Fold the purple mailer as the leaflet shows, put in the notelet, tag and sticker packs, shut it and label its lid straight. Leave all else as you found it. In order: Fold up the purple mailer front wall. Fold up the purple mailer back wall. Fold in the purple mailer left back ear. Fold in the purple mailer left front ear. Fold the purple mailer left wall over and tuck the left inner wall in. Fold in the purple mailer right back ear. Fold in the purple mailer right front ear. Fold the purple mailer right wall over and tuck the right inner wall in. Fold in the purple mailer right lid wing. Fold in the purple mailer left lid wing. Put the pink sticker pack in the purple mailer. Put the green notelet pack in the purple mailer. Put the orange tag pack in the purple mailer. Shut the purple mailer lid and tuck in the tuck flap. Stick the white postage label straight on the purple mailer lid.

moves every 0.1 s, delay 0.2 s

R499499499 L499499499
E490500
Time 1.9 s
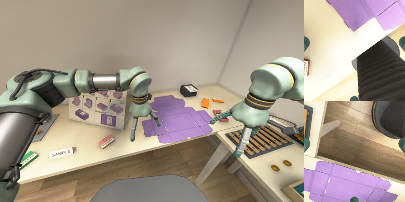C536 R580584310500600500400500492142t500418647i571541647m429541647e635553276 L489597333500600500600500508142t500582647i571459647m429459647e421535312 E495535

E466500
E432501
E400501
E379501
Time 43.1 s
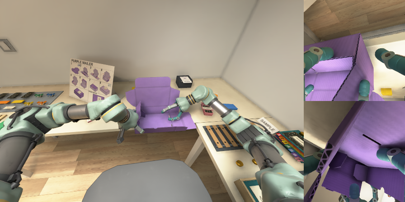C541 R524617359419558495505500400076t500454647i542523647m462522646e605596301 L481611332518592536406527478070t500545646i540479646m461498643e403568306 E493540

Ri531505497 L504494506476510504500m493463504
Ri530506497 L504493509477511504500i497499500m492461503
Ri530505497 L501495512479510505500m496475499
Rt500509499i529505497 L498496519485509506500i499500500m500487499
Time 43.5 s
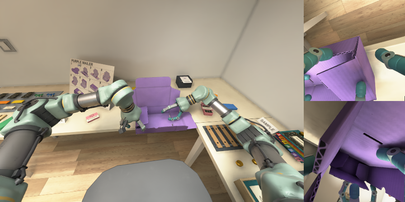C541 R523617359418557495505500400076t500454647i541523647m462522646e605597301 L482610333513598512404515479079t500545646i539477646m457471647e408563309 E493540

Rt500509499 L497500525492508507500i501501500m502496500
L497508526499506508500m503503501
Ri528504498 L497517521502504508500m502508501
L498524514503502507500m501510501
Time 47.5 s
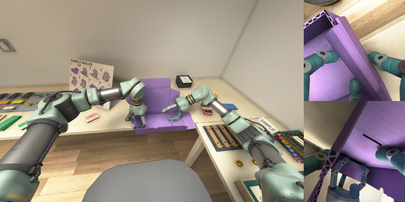C541 R523617358419558495507500400074t500455647i540523647m462522646e605596301 L482622345500600500400500492056t500534647i532482647m467482647e420563313 E493540

Rt500503500 L499506499t500480493i475513490m525513490
L500506499t500486495i485508494m515508494
Lt500492498i498502500m502502500
Lt500496499i506499502m495499502
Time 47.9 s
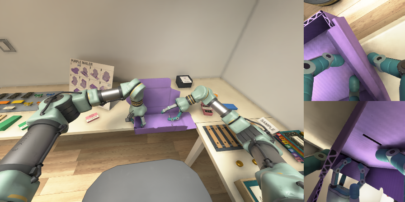C541 R523617358419558495507500400074t500455647i540523647m462522646e605596301 L482624345500600500400500492029t500529645i516489642m484489642e420564313 E493540

Lt500497500i508498503m493498503
Lt500498500i509497503m492497503
Ri518503500 Lt500498500i508497502m492497502
Lt500498500
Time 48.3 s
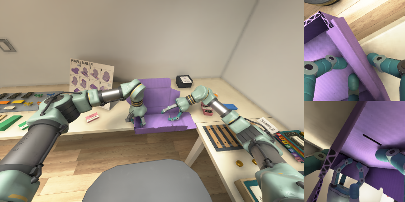C541 R523617358419558495507500400074t500455647i539523647m462522646e605596301 L482624346500600500400500492035t500531646i519487644m481488644e420564313 E493540

Lt500499500i505499501m495498501
Lt500497499i502500500m499500500
Ri519503501 L499501500t500486496i489508496m512508496
L498501499t500474490i474516486m526516486
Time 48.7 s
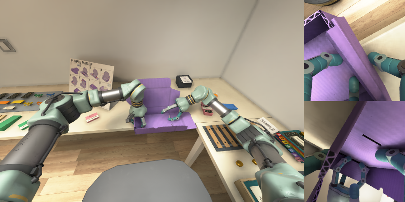C541 R523617358419558495507500400074t500455647i539522646m462522646e605596301 L482625345500600500400500492045t500533647i525484645m475485645e420565313 E493540

L498501499t500465482i465521475m535521475
L499501499i474516481m526516480
L501499500t500467482i479515483m521514483
L501497500t500469484i481514485m519514485
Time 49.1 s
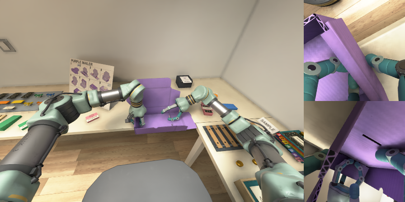C541 R523617358419558495507500400073t500455647i539522647m462522646e605596301 L481626345499600499400499492012t500525644i506493638m494494638e420565313 E493540

L501496500
hold
Ri521504500 L501497500
L500496500i481514482m519514482
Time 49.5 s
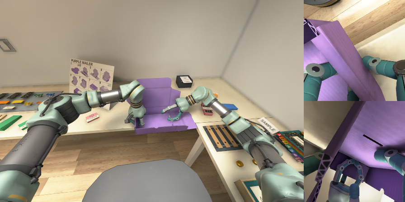C541 R523617358418558495506500400072t500455647i537522647m462522646e605597300 L481626345499600499400499492009t500521644i506494639m494494639e419565312 E493540

hold
L500496500
Ri522505499 L500496501
L500496501
Ri523505499 L499496501
hold
L499495500
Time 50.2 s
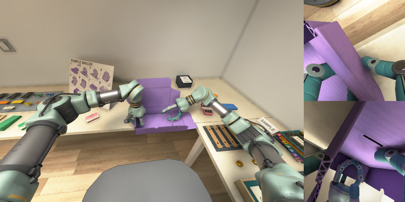C541 R523618358418557495506500400072t500455647i537522646m462522646e605597300 L480625345499600499400499492009t500520644i506493639m494493639e419565312 E493540

hold
Ri524505500
hold
Rt500502499 L499496500
Ri525505499
L499496500
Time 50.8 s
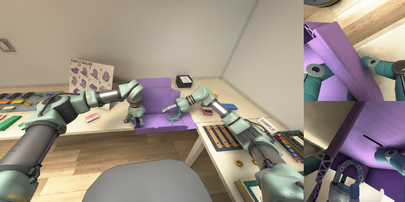C541 R523617358418557495506500400072t500455646i537522646m462522646e605597300 L480625345499600500400499492009t500519643i506493639m494493639e418565312 E493540

Ri525506499
Ri526506499
hold
Rt500502500
Ri527506499
L499497500
hold
Ri528506499 L499496500
hold
Rt500502501 L498495500
Ri529507499
L499494499
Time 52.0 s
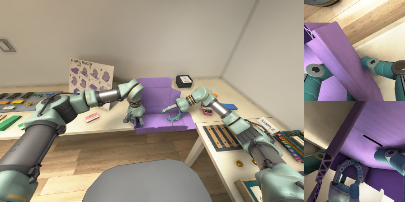C541 R523617358418556495506500400072t500455646i537522646m462522646e605597300 L480624345500600500400499492009t500519643i506493640m494493640e418564312 E493540

L499495499
Ri530507498
hold
Rt500502499i531507498
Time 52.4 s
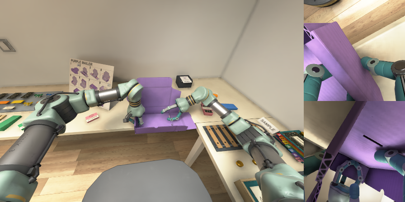C541 R523617358417556495506500400072t500455647i537522647m462522646e605597300 L480624345500600500400500492009t500519643i506492640m494493640e418564312 E493540

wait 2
Ri532507498 L503497500t500477488i483513485m517513485
L507497500t500490496i492506495m508506495
L508497501t500501500i501500500m499500500
Ri533508498 L508497500t500501499i501499500m498499500
L506498500t500500499i502499500m497499500
Rt500502500i533508497 L505499500t500498498i503498500m497498500
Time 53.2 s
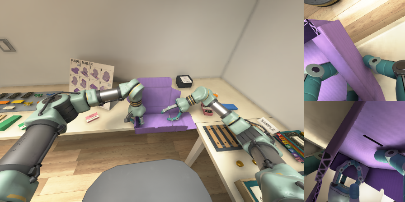C541 R523617358418556495506500400073t500455647i538522647m462522646e605597300 L481623345500600500400500492016t500526646i507492641m493492641e419564313 E493540

L503500499t500503499i512495503m487494503
L503501499t500504499i519493505m481493505
Lt500504499i521493505m482494505
Ri533508497 L501503499t500503500i518495504
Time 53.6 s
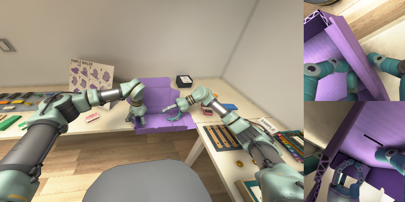C541 R523617358418557494507500400073t500454647i538522647m462522646e605597300 L483623345500600500400500492035t500533646i517487643m483487643e420564313 E493540

L499503499i507499502m497500501
L498503499t500492499i489507497m510507497
Rt500503499 Lt500480494i472516488m524515489
Lt500469487i460522475m535521477
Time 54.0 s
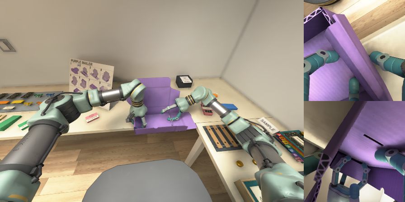C541 R522617358418557494507500400073t500454647i538522647m462522646e604597301 L483624345500600500400500493049t500535646i529484646m474485645e420565313 E493540

Lt500474489i472516482m526515483
Lt500480493i488508494m512508494
Rt500504500i533508496 Lt500491498i498502500m502502500
Lt500497500i504498503m496498503
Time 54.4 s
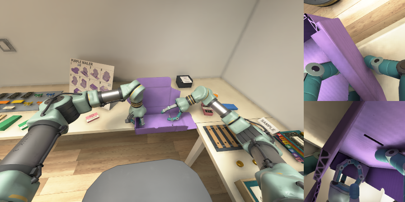C541 R523617358418557494506499400074t500454646i539522647m462522646e605597300 L482625345499600499400499492009t500524643i506496638m494496638e420565313 E493540

Lt500499501i507497504m493496504
Lt500499500i509496504m491496504
Lt500490497i499502499m501502499
Ri533509497 L501501499t500478490i483511488m517510488
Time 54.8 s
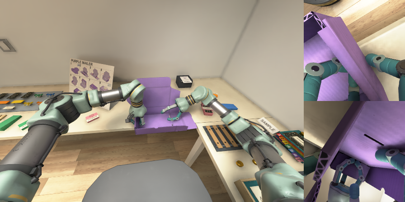C541 R523617358418557495506500400074t500455647i539522646m462522646e605597301 L482625345500600500400500492021t500529646i511492642m488492642e420565313 E493540

L500501499t500468483i472517476m528517476
L500501499i477514479m523514479
L502499499t500470484i478510482m522510483
hold
